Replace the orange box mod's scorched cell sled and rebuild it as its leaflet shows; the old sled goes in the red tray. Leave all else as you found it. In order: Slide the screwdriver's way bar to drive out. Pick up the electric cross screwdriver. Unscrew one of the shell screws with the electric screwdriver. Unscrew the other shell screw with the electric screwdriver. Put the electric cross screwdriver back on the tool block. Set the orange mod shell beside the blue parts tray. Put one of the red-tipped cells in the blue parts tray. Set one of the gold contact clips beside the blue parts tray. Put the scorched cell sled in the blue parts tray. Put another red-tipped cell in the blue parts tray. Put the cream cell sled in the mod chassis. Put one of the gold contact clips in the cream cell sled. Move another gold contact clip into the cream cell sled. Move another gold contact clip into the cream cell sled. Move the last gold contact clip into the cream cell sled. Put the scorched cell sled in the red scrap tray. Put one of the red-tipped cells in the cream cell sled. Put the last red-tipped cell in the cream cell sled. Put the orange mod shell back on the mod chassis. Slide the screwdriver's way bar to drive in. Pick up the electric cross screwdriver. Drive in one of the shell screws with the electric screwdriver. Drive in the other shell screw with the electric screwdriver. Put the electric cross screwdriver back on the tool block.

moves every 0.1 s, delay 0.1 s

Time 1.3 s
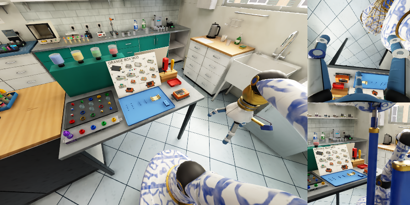C547 R587609314500600499400500491142t500418647i571541647m429541647e558538239

hold
R500497500
R500491500e500491500
R500484500e500482500
R500478500e500478500
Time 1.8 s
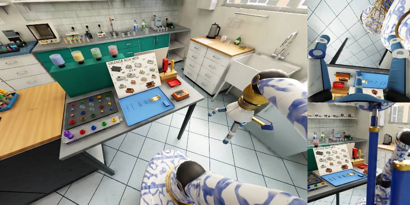C547 R587609314500600499400500491142t500418647i571541647m429541647e558539239

R500473500e500479500
R500476500e500480500
R500479500e500480500
R500480500e500480500
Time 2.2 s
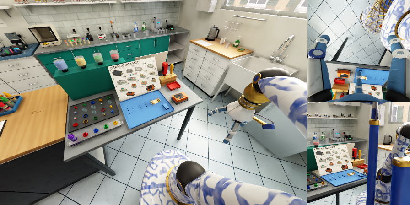C547 R587607314500600499400500491142t500418647i571541647m429541647e558538239

R500481500e500480500
R500482500e500480500
R500487500e500480501
hold
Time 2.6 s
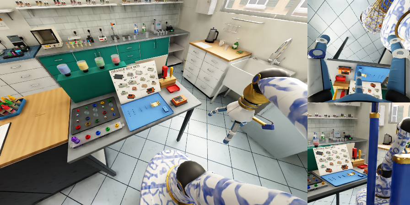C547 R587608314500600499400500491142t500418647i571541647m429541647e558539239

hold
hold
hold
hold
hold
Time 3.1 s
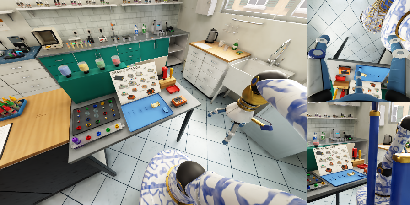C547 R587609314500600499400500491142t500418647i571541647m429541647e558538239

B504496503
B510489507
B516482512
R502500502 B522476516
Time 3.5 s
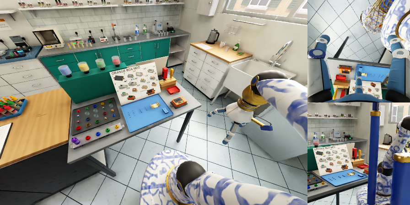C547 R587609314500600499400500491142t500418647i571541647m429541647e558538239

B528471520
B533465524
B537461527
B541457530
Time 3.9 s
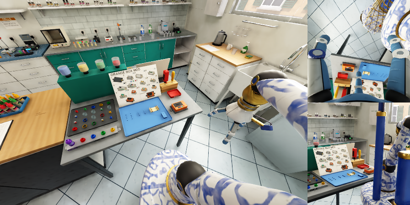C547 R587609314500600499400500491142t500418647i571541647m429541647e558538239

B544454532
B546452533
B547451534
B547451534
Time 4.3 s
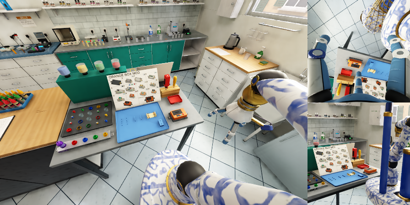C547 R587609314500600499400500491142t500418647i571541647m429541647e558538239

B547451534
B545453532
B542456530
B538460528
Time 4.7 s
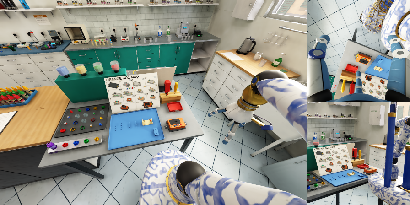C547 R587609314500600499400499491142t500418647i571541647m429541647e558538239

B534464525
B529469521
B524475517
B518481513
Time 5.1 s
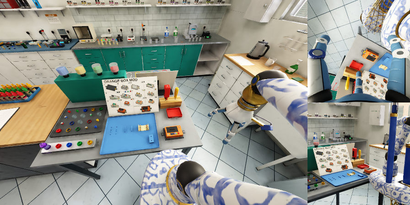C547 R587609314499600499400499491142t500418647i571541647m429541647e558538239

B512487509
hold
hold
hold
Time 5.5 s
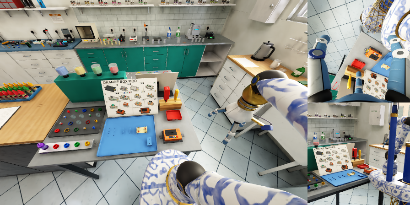C547 R587609314500600499400499491142t500418647i571541647m429541647e558538239

hold
hold
hold
R492505508502502501500t500502500i499499500m501499500
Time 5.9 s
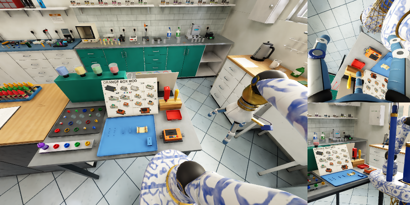C547 R587609314500600499400500491142t500418647i571541647m429541647e558538239

R484512518504504501500t500507500i494497500m506497500
R475519527506506502500t500512500i490494500m510494500
R468524534507508503500t500511500i490495500m510495500
R465527538508509503500t500509500i491495500m509495500
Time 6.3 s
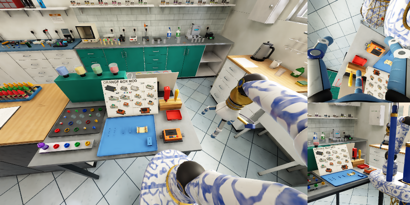C547 R579615323497600506400498498129t500428647i563536647m437536647e557537242

R463528539509509504500t500506500i491495500m509495500
R463528539510509504500t500505500i491494500m509494500
R464527539510510503500t500505500i491495500m509495500
R463527539509510504500t500506500i497498500m503498500
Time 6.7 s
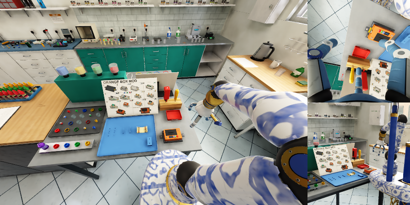C547 R561629342495598520401492513104t500437647i551529647m449529647e550532258

R463528539509509504500t500507500i497498500m503498500
R466530540510509504500t500503500i500500499m500500499
R470532540510509504500t500507500i484491499m516491499
R478534540510509503500t500499500i499499500m501499500
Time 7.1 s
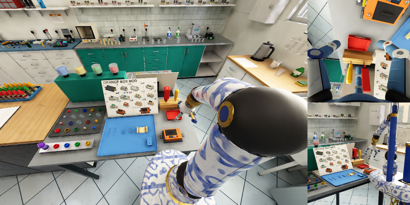C547 R547641358493595531404485524097t500442647i548528647m452528647e540532273

R486535537509509503500t500503500i501500500m499500500
R494529527507507502500m495503500
R498519517505504501500i502502500
R499508508503502501500m499501500
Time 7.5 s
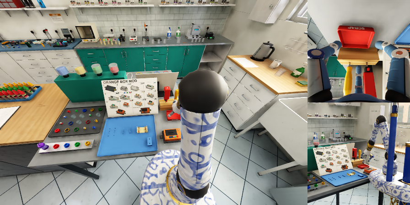C547 R542654372495591541408480533091t500446647i546526647m454526647e527537293

hold
hold
hold
hold
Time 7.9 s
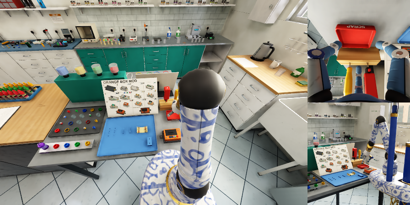C547 R542655373495590543408478533092t500446647i547527647m453527647e527538296

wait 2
R489501502
R478501505
R474501508
R476501510
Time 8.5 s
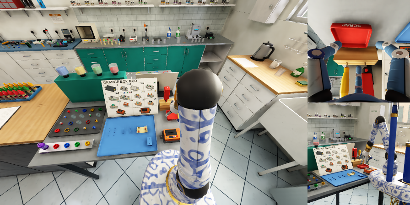C547 R537656374495590543408478534092t500446647i547527647m453527647e525538296

R485501513
R494500513
R498499512
R499499509
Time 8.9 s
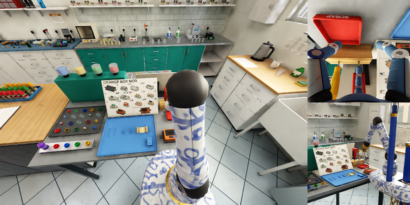C547 R531656379495590543408479534092t500446647i547527647m453527647e521540299

R499500508
R499500507
R499500505
R500500500
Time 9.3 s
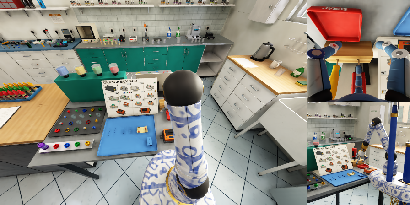C547 R530656383495590543408479533091t500446647i547527647m454527647e519541301

R501498492
R502495485499498500500m498501500
R500487484494492498500
R498480488488486496500
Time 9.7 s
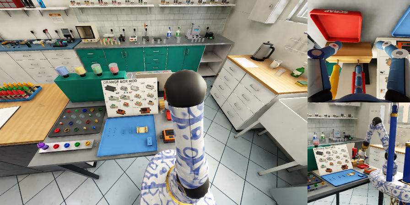C547 R530655380494590543408479532092t500446647i547527647m453527647e521540298

R496475493484482493500e485502496
R497471495482479492500e485505502
R497471496482478492500
R496474497483480493500
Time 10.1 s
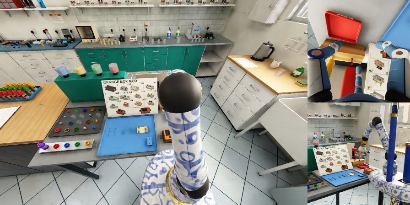C547 R529645375494598521401491511092t500446647i547527647m453527647e516540296

R497480497487485494500
R498487498492490496500
R499494499496495498500
R500498500498499500500
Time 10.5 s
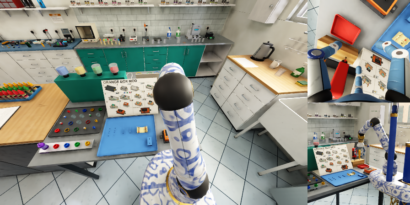C547 R528635374500600501401500487092t500446647i547527647m453527647e513542299

hold
hold
hold
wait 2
R501500500500506500500t500502500i497498500m503498500
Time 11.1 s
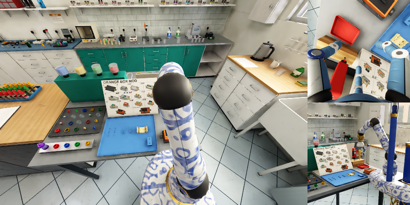C547 R528635373500600500401500487092t500446647i547527647m453527647e513542299

R502500501500513500500t500512498i485490498m516491498
R503500501500522500500t500503500i496497500m504498500
R505500501500529500500t500499500i502501500m498501500
R505500500500534500500e489505502
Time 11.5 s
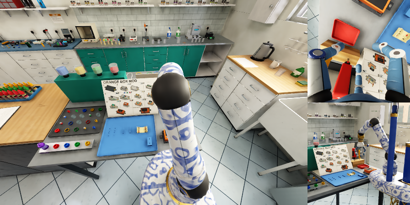C547 R529635374500600500400500507073t500453646i538522646m462522646e512543300

R505500501500536500500t500497500i505503500e487506503
R504501501500536500500e489506503
R505501501500536500500e490506503
R505500501500536500500e489507504
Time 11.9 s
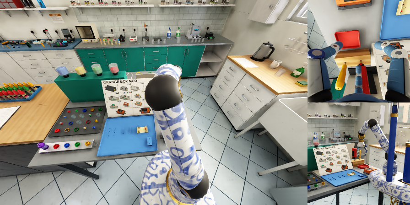C547 R531636374500600500422500562087t500448647i545526647m455526647e507546301

R505500501500536500500e489507504
R505500501500536500500e488508505
R504500502500536500500
R503500503500536500500
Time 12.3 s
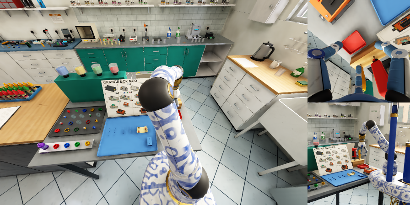C547 R533636375500600500466500594088t500448647i545526647m455526647e502549303

R502501503500536500500
R502501503500536500500e487512506
R501500503501536500500
R500500504500536500500
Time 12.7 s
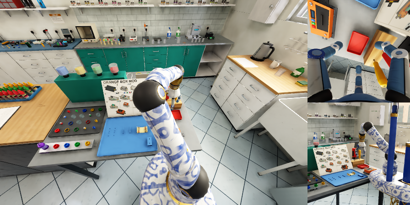C547 R534636376500600500514500599088t500448647i545526647m455526647e498553306

R501500504500536501500e489514509
R501501505500536501500
R500501505500536500500
R500500505500536500500
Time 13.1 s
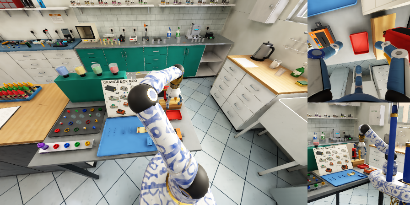C547 R534636378500600500569500572088t500448647i545526647m455526647e492560310

R500500506501536500500e491514508
R500500508501536500500e491516510
R499501513500533500500e495517513
R497502528500521500500e505519522
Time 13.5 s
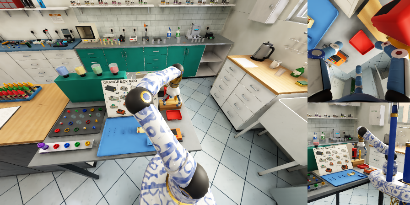C547 R534636381500600500595500532088t500448647i545526647m455526647e489565313

R495503543500508500500e514520529
R495504544e518519530
R497504537e518516525
R502502526e516512518
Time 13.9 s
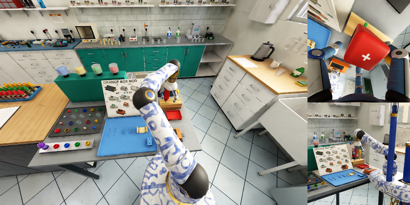C547 R532637396501600499599499513088t500448647i545526647m455526647e494574324

R505501517
R504501508
hold
hold
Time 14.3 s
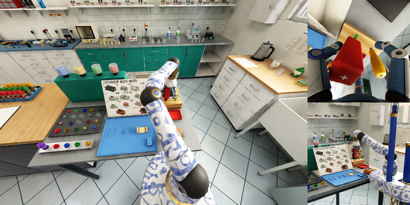C547 R533638404501600499599500513088t500448647i545526647m455526647e499577330

hold
hold
Rt500505500i496498500m504498500
hold
Rt500505500i496498500m504498500
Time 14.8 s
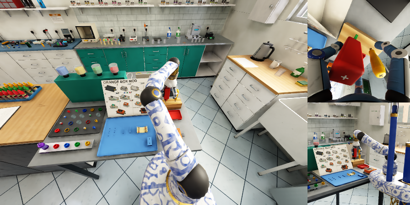C547 R533638404500600500599500513082t500451647i543525647m457524647e499577330

Rt500499500i496497500m504498500
Rt500499500i496497500m504498500
Ri496497500m504498500
Ri496498500m504497500
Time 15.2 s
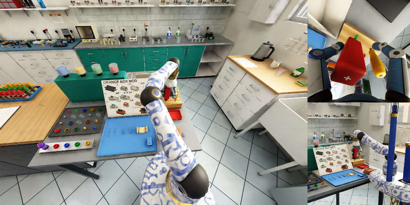C547 R533638404500600500599500513077t500451647i539522647m461523647e499577330

Ri495498500m504497500
Ri495498500m504497500
Ri496498500m505498500
Ri496497500m505498500
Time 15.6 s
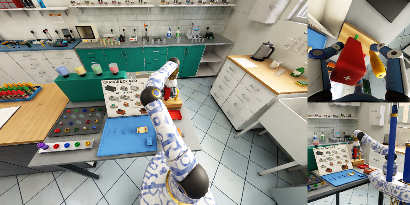C547 R533638404500600500599500513069t500451647i533520647m466519647e499577330

Ri496497500m505498500
Ri496497500m505497500
Ri495498500m504497500
Ri495498500m504497500
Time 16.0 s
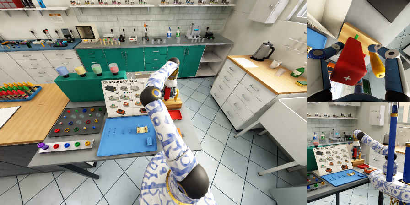C547 R533638404500600500599500513061t500451647i529516647m472516647e499577330

Ri495498500m504497500
Ri496497500m505498500
Ri496497500m505498500
Ri496497500m505498500
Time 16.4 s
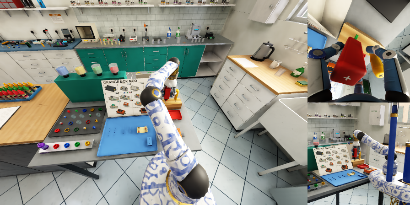C547 R533638404500600500599500513053t500451647i524514647m477514647e499577330

Ri496497500m504497500
Ri495497500m504497500
Ri495498500m504497500
Ri495498500m505497500
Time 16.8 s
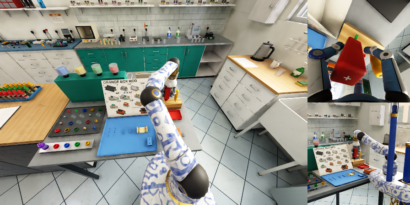C547 R533638404500600500599500513046t500451647i519511647m481511647e499577330

Ri495497500m505497500
Ri495497500m505497500
Ri495497500m505497500
Ri495497500m505497500
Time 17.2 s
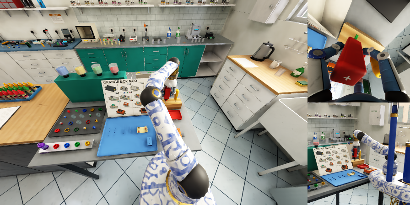C547 R533638404500600500599500513037t500451647i513508647m487508647e499577330

Ri495497500m505497500
Ri495497500m501499500
Ri494496499m500500499
Ri494496499
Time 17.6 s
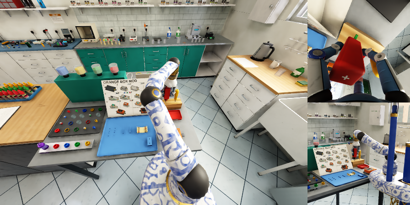C547 R533638404500600500599500513033t500450647i510506648m489506648e499577330

Rt500509499i489493493m512493494
Rt500527494i473484476m529483478
Rt500542486i463477456m539477459
Rt500546482i461476450m539477453
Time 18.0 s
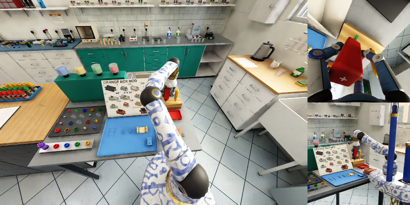C547 R533638404500600500599500513025t500451646i504504646m494503645e499577330

Rt500546482i461476451m540477453
hold
Rm539477454
hold
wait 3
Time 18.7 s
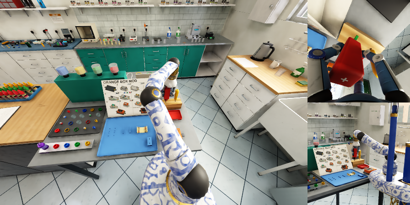C547 R533638404501600500599499513024t500453646i504504645m495504645e499577330

R501497500
hold
hold
Rt500544483
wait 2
Re506489497
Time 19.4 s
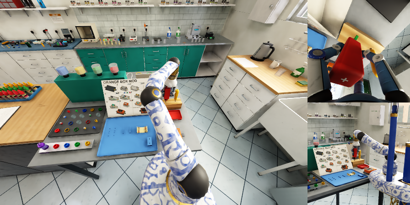C547 R533638404500600500599500513024t500453646i504504645m495504645e499577330

Re513480495
Re516478494
R500498500e518479494
Re519481495
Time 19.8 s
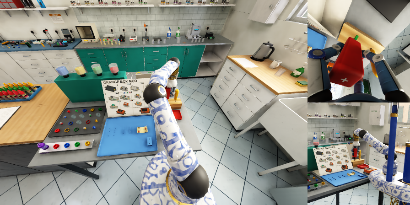C547 R534638404500600500599500513024t500453646i504504645m495504645e506569328

R500497500e519483495
R500488500e517485495
R500477500
R500466499501500501500
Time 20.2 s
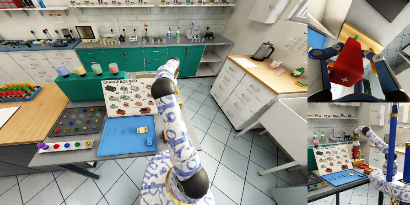C547 R533635404501600500599499514024t500453646i504504645m495504645e513563326

R501458498502499501500
R500460492502494501500
R498467485501486500500
R496480477500476500500
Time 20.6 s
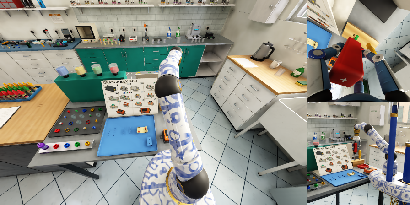C547 R533621403500600502598500517024t500453646i504505645m495504645e515558322

R495492472500468500500
R494499469500465500500
R493500468499464499500
R493500468499464499500
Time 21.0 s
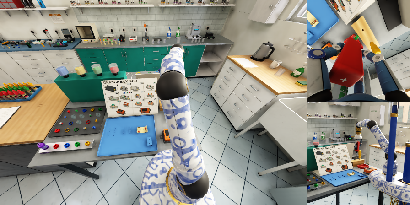C547 R531616390499600502577499563024t500453646i504505645m495504645e517545307

R494500468499464499500
R494499468499464499500
R493499468499464500500
R493500468498464500500
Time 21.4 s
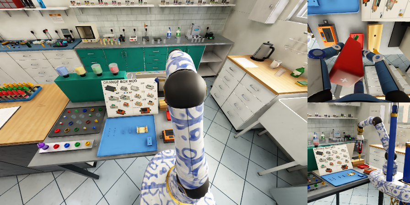C547 R529617377500600502539498592024t500453646i504505645m495504645e521539297

R494500468498464499500
R493501467499464499500
R493501466499464500500
R494502466498465500500
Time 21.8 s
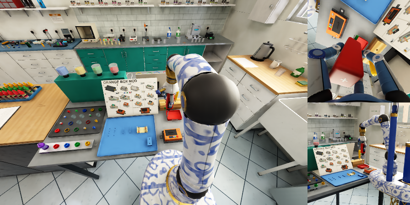C547 R526618363500600501484499599024t500453646i504505645m495504645e528534284

R493503466498465500500
R493503466499464500500
R493503465499464500500
R493503466498464500500
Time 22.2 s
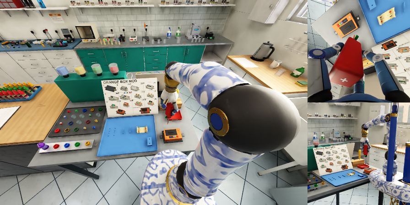C547 R522620346500600500430499571024t500453646i504505645m495504645e539531269

R493503466498464500500e524502479
R494503468499466500500
R495504470499469500500
R496506478499478500500
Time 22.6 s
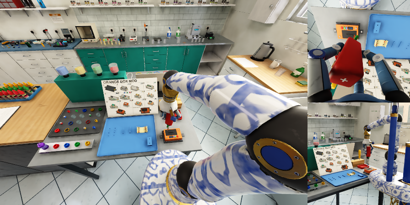C547 R520621333500600499405500531024t500453646i504505645m495504645e547532262

R496507487499487500500
R498505494499493500500
hold
hold
